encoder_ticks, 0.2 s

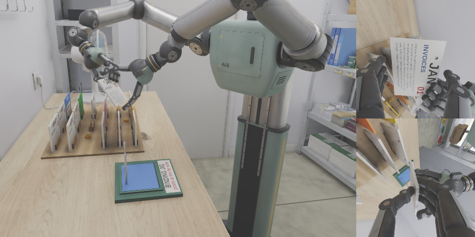R joints -38 119 28 93 -42 71 7, 499 -307 255, -12 79 -60, -61 42 68, 1, tips 0 -10 145, 23 10 146, 0 9 147, -23 9 147. L joints 120 -4 -109 107 -43 -29 -30, 517 -239 234, 60 -54 -58, 32 -51 80, 126, tips 0 72 145, 23 -71 147, 0 -71 147, -23 -70 147. Torso joints 774. Base. Camera 1026 614 485, -65 -68 -34, -73 68 3
1614,3399,2370,3109,1572,2851,2132,1,0,-10,145,23,10,146,0,9,147,-23,9,147,3413,2004,813,3271,1560,1717,1701,126,0,72,145,23,-71,147,0,-71,147,-23,-70,147,774,0,0,2048

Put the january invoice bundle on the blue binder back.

1616,3397,2370,3111,1572,2851,2132,0,0,2,140,23,5,144,0,2,144,-23,2,144,3405,1997,806,3257,1570,1715,1690,126,0,73,145,23,-71,147,0,-71,147,-23,-70,147,774,0,0,2048
